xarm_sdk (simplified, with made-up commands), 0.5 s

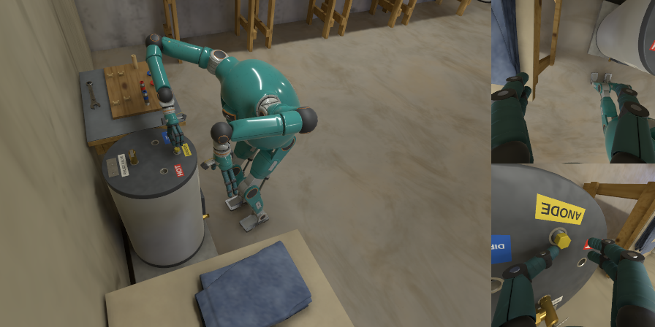R 438 -22 856, 11 57 -81, -19 81 55, 43, tips 0 -31 145, 12 30 146, -12 30 146. L 424 428 1029, 0 0 -100, 0 -100 0, 126, tips 0 75 145, 12 -74 147, -12 -74 147. Base. Camera 813 1166 2001, -38 -57 -73, -85 52 3
right.set_servo_cartesian([437.9, -21.5, 855.5, 146.0, 11.6, -174.4])
right.set_gripper_position(291)
right.move_thumb(0.0, -30.5, 145.1)
right.move_index(11.5, 29.7, 146.1)
right.move_middle(-11.5, 29.9, 146.3)
left.set_servo_cartesian([423.6, 428.2, 1029.1, -180.0, 0.0, 0.0])
left.set_gripper_position(850)
left.move_thumb(0.0, 75.1, 145.4)
left.move_index(11.5, -74.1, 146.5)
left.move_middle(-11.5, -74.1, 146.5)
base.move(0.0, 0.0, 0.0)

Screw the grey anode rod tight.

right.set_servo_cartesian([438.2, -19.3, 855.8, 176.3, 18.2, -112.0])
right.set_gripper_position(293)
right.move_thumb(0.0, -29.8, 145.1)
right.move_index(11.5, 29.9, 146.0)
right.move_middle(-11.5, 29.3, 146.2)
left.set_servo_cartesian([423.8, 427.8, 1029.4, -180.0, 0.0, 0.0])
base.move(-0.1, 0.0, 0.0)
